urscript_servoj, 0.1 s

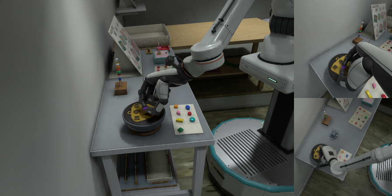R joints -21 38 92 -76 55 140, 783 112 93, 50 12 -86, 18 -98 -3, 4, tips 25 49 154, 26 84 156, 9 64 89, -15 61 80, -32 59 72. Torso joints 481. Base. Camera 962 698 540, -25 -80 -54, -94 34 -7
servoj([-0.3610, 0.6668, 1.6026, -1.3334, 0.9537, 2.4472])
rq_move(248)
set_thumb([0.025, 0.049, 0.154])
set_index([0.026, 0.084, 0.156])
set_middle([0.009, 0.064, 0.089])
set_ring([-0.015, 0.061, 0.080])
set_little([-0.032, 0.059, 0.072])
set_torso([0.481])
set_base([0.000, 0.000, 0.0000])

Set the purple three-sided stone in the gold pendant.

servoj([-0.3600, 0.6711, 1.6046, -1.3439, 0.9484, 2.4627])
rq_move(255)
set_thumb([0.025, 0.054, 0.153])
set_index([0.027, 0.078, 0.154])
set_ring([-0.015, 0.061, 0.079])
set_little([-0.031, 0.059, 0.072])
set_base([0.000, 0.000, -0.0003])
